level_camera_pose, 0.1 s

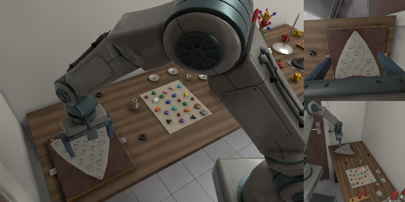R -167 590 402, 0 100 -1, -84 0 -54, 110. Base. Camera 746, 2 71 70, 100 -2 0
R458647351500600499416500446110 B500500500

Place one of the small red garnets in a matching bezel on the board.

R457649352500600499414499449110
